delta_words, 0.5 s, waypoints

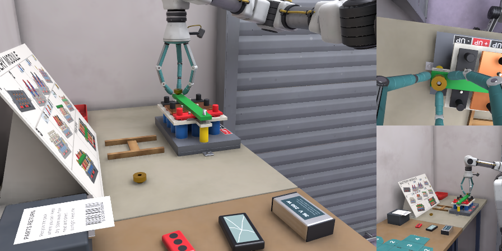R -34 209 984, 0 100 0, -9 0 -100, 35, tips 0 -24 200, 21 12 199, -20 12 199. Base. Camera 320, 0 31 95, 100 1 0

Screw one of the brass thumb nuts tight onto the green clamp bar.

R left 2 near 1 ccw 72 open 1t500500500i500501501m501500500 B500500500
